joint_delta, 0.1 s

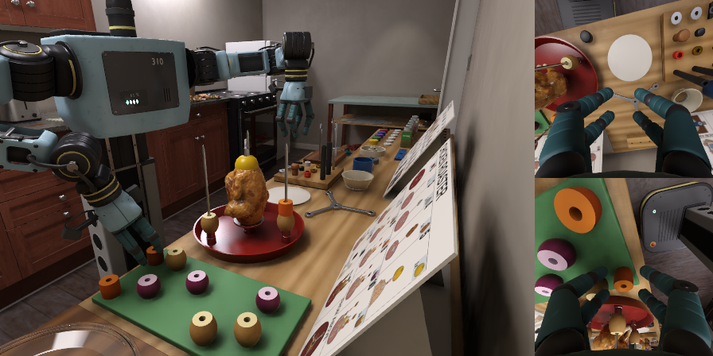R joints 64 80 -93 135 75 -55 -115, 327 -192 855, 7 35 -94, -98 17 -1, 41, tips 18 -28 131, 19 29 131, -19 29 131, -19 -29 131. L joints 98 71 -89 122 97 -96 -43, 397 267 1021, 0 0 -100, 7 100 0, 27, tips 18 21 131, 19 -22 131, -19 -21 131, -19 21 131. Torso joints 703. Base. Camera 855 -477 1197, -57 75 -34, 80 60 -2

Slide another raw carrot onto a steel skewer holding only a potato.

R476484486480467524505500t500500500i500500500m500500500r500500500 L500500500501500500500499t500500500i500501500m500500500r500500500 B500500500
